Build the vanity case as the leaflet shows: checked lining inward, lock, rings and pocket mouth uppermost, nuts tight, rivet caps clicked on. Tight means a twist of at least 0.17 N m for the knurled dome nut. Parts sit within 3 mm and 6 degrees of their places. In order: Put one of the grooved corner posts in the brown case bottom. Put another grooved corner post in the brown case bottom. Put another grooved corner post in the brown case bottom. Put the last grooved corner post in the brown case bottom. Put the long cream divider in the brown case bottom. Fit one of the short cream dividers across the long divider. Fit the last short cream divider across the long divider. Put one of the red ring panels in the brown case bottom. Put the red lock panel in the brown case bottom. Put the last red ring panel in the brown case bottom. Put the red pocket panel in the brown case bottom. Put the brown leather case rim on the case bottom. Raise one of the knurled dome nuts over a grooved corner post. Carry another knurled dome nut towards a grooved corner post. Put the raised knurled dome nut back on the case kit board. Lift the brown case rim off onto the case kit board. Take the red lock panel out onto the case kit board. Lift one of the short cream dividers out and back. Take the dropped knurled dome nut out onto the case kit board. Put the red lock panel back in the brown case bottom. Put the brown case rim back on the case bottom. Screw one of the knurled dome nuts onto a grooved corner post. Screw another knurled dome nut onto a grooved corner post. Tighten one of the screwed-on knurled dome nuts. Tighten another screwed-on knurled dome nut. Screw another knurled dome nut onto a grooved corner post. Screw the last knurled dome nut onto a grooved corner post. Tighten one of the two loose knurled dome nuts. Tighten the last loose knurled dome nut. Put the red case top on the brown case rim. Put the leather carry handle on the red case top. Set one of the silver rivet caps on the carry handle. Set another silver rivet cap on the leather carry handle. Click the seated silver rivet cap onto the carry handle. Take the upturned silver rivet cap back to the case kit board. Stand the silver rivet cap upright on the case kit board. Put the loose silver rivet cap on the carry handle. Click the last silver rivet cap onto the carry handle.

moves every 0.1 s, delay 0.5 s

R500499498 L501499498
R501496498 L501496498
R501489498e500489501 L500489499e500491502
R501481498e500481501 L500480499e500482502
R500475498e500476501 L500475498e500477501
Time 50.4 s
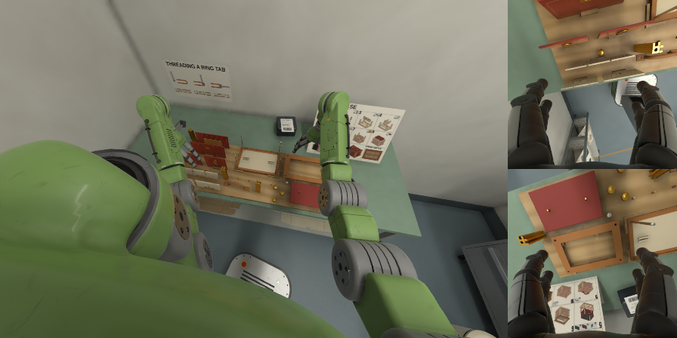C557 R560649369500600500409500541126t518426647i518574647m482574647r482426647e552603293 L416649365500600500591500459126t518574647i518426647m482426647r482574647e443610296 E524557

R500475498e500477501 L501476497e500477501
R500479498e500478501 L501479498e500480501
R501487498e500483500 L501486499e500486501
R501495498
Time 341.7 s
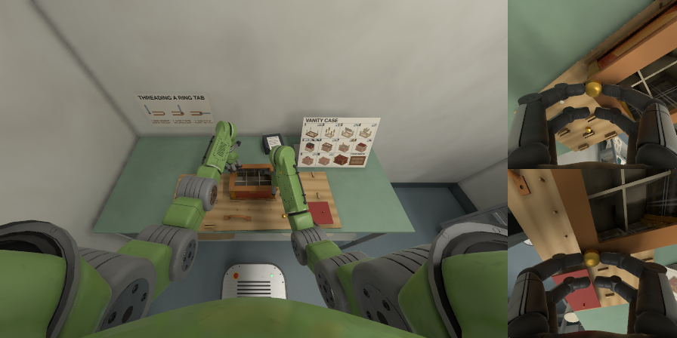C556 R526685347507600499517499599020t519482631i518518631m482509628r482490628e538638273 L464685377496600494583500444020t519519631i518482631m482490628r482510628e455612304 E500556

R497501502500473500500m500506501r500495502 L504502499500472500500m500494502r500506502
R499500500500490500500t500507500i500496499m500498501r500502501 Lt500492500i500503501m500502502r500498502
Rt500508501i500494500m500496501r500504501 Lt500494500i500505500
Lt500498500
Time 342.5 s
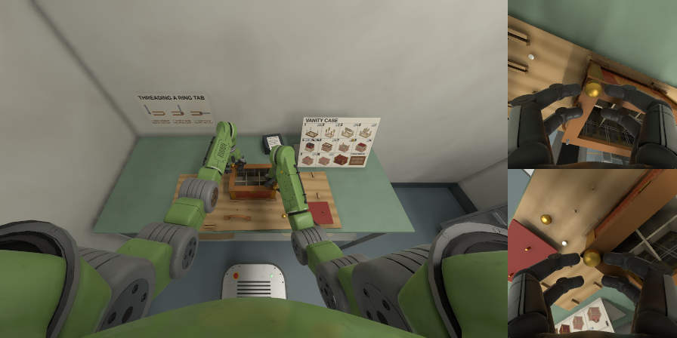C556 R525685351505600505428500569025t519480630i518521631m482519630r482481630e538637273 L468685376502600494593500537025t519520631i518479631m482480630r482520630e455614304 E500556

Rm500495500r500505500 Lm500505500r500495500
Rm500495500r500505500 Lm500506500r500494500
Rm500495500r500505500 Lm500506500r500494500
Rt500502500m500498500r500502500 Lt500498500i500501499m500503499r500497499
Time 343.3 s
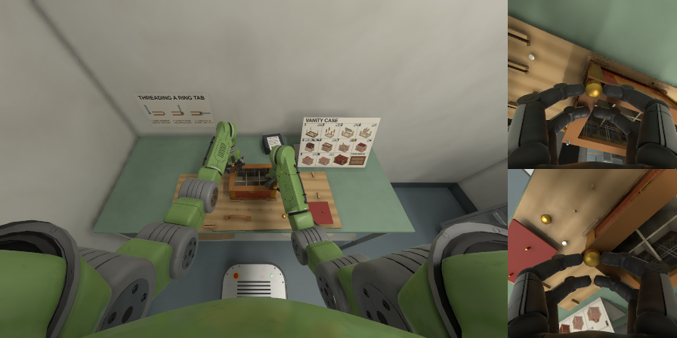C556 R525685351505600505428500570022t518481631i518519631m482508631r482492631e538637273 L468685376502600494593500537022t519520630i518482631m482492631r482508631e455614304 E500556

R500498499500501500500t500516490i500476485m500479485r500521485 Lt500483490i500524485m500521484r500479484
R500498499500504500500 L499499498500503500500t500483491
R501498498500515500500 L497499498500515500500
R502499496500526500500 L496499498500526500500
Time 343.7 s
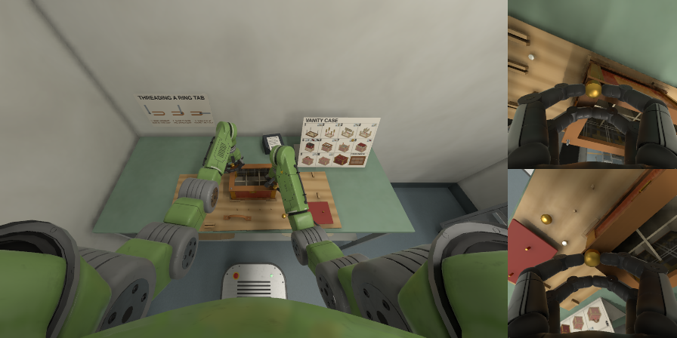C556 R525685351505600505428500570017t518484630i518517630m482505629r482494629e538637273 L468686376502600494593500537017t519517630i518484630m482494629r482506629e455614304 E500556

R502499495500533500500 L494499498501532500500
R502499494500535500500 L494499498501534500500
R502499494500535500500 L494499499500535500500
R501499494500535500500 L494499500500535500500
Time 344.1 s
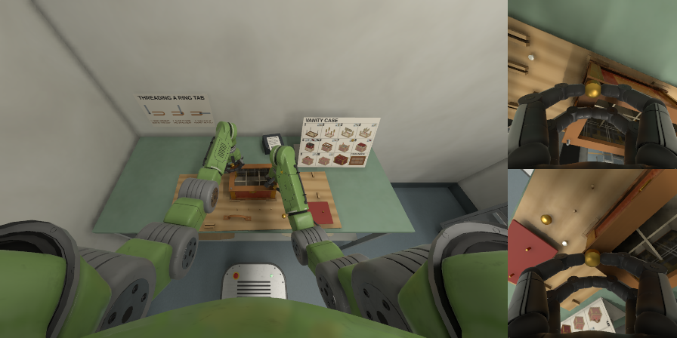C556 R525685351505600505432500573017t518484630i518517630m482505629r482495629e538638273 L468685376502600493595500533017t519516630i518484630m482494629r482506629e455614304 E500556

R501499493500535500500 L495499501500536500500
R500499494500533500500 L495499500500533500500
R500499496500521500500 L497499499500521500500
R499498498500508500500 L498500498500508500500
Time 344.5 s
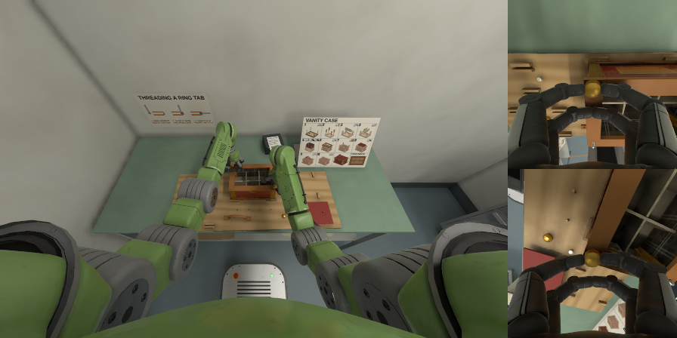C556 R526685349507600502472500596017t517484630i518517630m482505629r482495629e538638273 L466685376499600494599500486016t519516630i518484630m482494629r482506629e455613304 E500556

hold
hold
R500499499
hold
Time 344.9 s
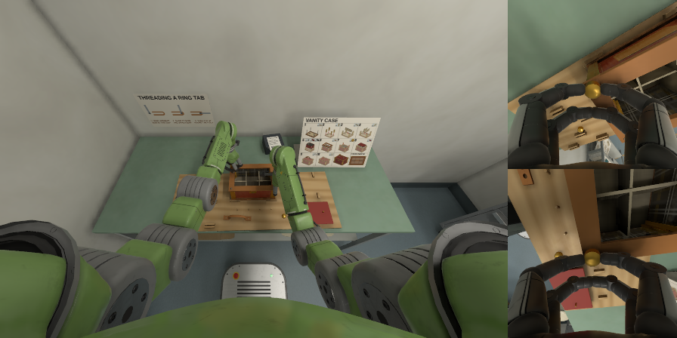C556 R526685346507600499520500598016t517484630i518517630m482505629r482495629e538638273 L464685377496600495582500442016t520516631i518483631m482494629r482506629e455611304 E500556

Rt501509495i500487493m500488493r500511493 Lt499492495i500514493m500512493r500488493
R500498499500500500500t500500501i500499500m500499500r500501500 Lt500499500i500501500m500501500r500499500
Rt500499500i500501500m500501500r500499500 L500499497500499500500t500501500i500499500m500499500r500501500
R500498499500499500500t500498500i500502500m500501500r500499500 L500499497500498500500t500502500i500498500m500498500r500502500
Rt500498499i500502499m500502499r500499499 Lt500503500i500498500m500498500r500502500
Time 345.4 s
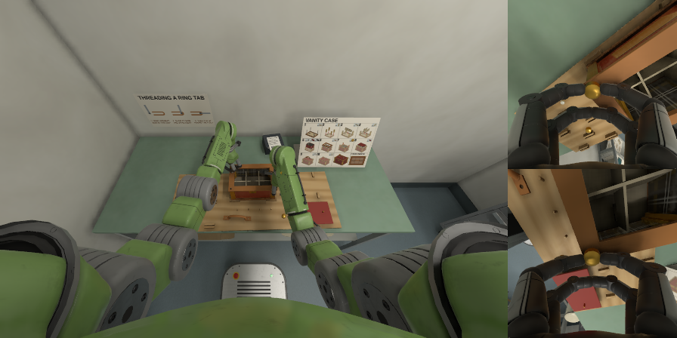C556 R526685346507600499522500598016t517484631i518517630m482505629r482495629e538638273 L464685377496600495580500440016t519516631i518484631m482494629r482506629e455611304 E500556

R499499499500499500500t500498499i500502499m500502499r500498499 L500499498500499500500t500503500i500498500m500497500r500503500
R499498501500491500500t500492499i500508500m500512500r500487500 L500498498500491500500t500508500i500492499m500487500r500513500
R499497503500477500500t501494500m500514501r500486501 L502497497501476500500t499506500i500491500m500487501r500513501
R499498504500466500500t501498500i500504500 L504498497501465500500t499502500i500494500m500489501r500511501
R499501505500460500500t501502500i500499500r500494501 L505501496500460500500i500499500
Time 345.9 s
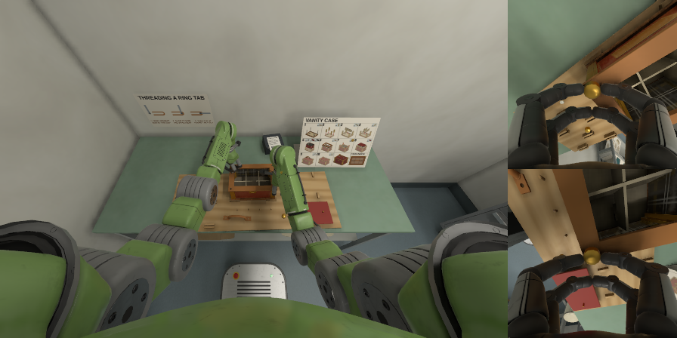C556 R526685346507600499520500598022t517481631i518519631m482507630r482493630e538638273 L464685377496600494581500441021t519518631i518481631m482492630r482508630e455611304 E500556

R499503504500468500500i500497500m500503500 L504502497500468500500i500504500
R499501501501484500500i500497500 L502501498500484500500
Rt500507500i500496500m500495500r500505500 Lt500493500i500505500m500505500r500495500
Rt500506500i500495500m500495500r500505500 Lt500495500i500505500
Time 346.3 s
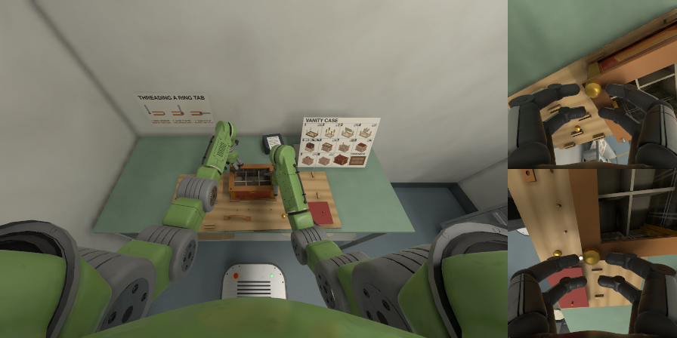C556 R526684348507600501491500600034t518475631i518526631m482519630r482480630e538638273 L465685376498600494595500468035t519525631i518474631m482480630r482520630e455613303 E500556

Ri500495500m500495500r500505500 Li500505500m500505500r500495500
Rt500497500i500495500m500495500r500505500 Lt500503500i500505500m500505500r500495500
Ri500495500m500495500r500505500 Lt500503500i500505500m500505500r500495500
Ri500501500m500495500r500505500 Li500502500m500505500r500495500
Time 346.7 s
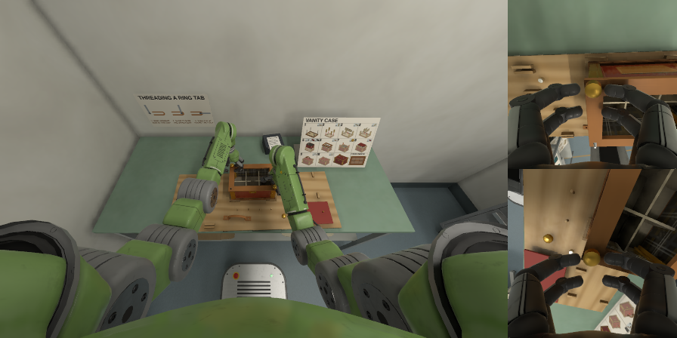C556 R525685349506600503462499593028t518479631i518522630m482521631r482479630e538638273 L466685376500600494600500497028t518522631i518477631m482479631r482521631e455614303 E500556

Ri500501500m500495500r500505500 Li500499500m500505500r500495500
Rm500495500r500505500 Lm500505500r500495500
Rm500495500r500505500 Lm500505500r500495500
Rm500495500r500505500 Lm500505500r500495500
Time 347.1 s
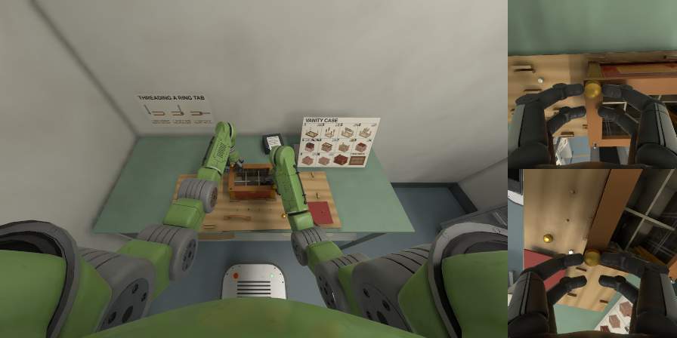C556 R525685349506600503462499593021t518481631i518518631m482516631r482484631e538638273 L466685376499600494600500497021t518519630i518482631m482485631r482515631e455614304 E500556

Rm500495500r500505500 Lt500497500i500502499m500501499r500499499
Rt500509497i500490495m500492495r500508495 Lt500490497i500512494m500509494r500491494
Rt500516492i500480488m500483487r500517487 Lt500484493i500522488m500518487r500482487
Rt500520489i500473483m500477480r500523480 Lt500482490i500526483m500523482r500477482
